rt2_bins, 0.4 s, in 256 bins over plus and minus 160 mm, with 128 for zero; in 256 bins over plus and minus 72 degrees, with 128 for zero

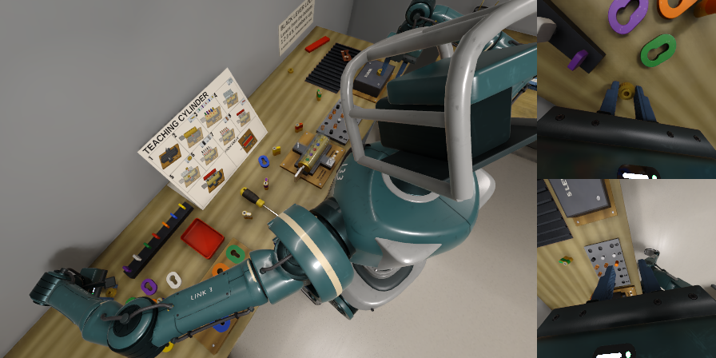R 351 -435 220, 1 0 -100, -94 -33 -1, 40. L 347 714 38, -1 1 -100, -79 62 1, 26. Base. Camera -1 299 823, 41 -23 -88, -59 -81 -7

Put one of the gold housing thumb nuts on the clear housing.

0 128 128 128 128 128 128 162 128 117 196 128 128 128 255 128 128 128
